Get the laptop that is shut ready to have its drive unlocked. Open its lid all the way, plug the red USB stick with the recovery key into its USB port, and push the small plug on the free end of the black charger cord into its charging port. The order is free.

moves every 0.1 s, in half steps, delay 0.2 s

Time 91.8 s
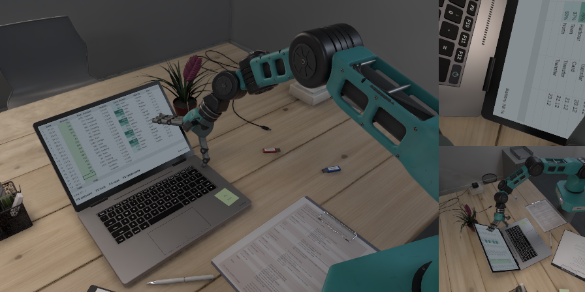C538 R477654443440580495428449547106t500418605i519593601m500593601r481595599

R506488489510502509500r500501499
R506476489r500501500
R508468493t500486487r500500501
R506470493501500502500t500489491
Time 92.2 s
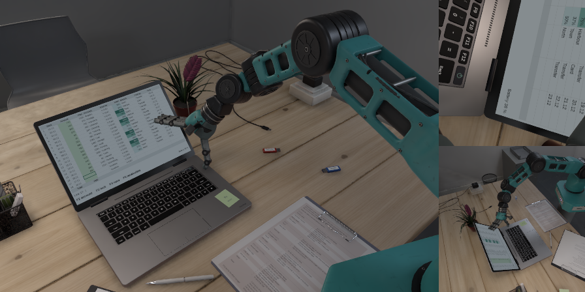C538 R478652441437578500430444545106t500416605i519593601m500593601r481594601

R503484497t500491493r500503497
hold
R500500500t500496496
hold
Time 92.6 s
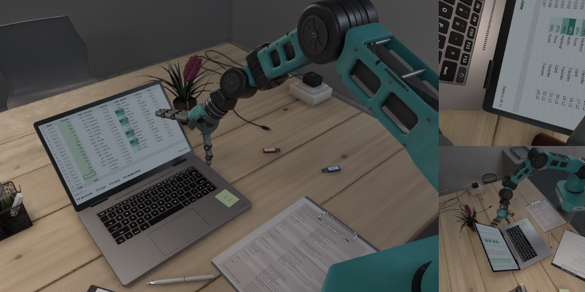C538 R479647440437577500431443544106t500407599i519593601m500593601r481593601

hold
Rt500504504i500499501m500495505r500499501
Rt500513512i500497504m500486513r500497504
Rt500523519i500495506m500476518r500495506
Rt500524518i500494506m500475517r500494506
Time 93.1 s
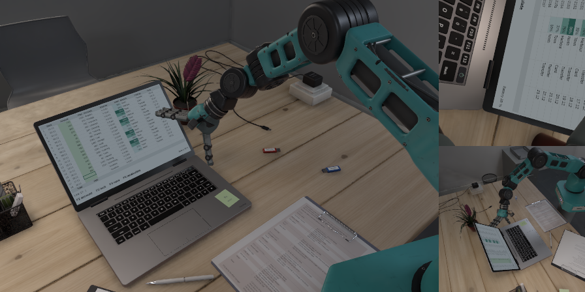C538 R479647440437577500431443544106t500414607i519591603m500585609r481592603

Rt500517511
Rm500490505
hold
Rt500502501
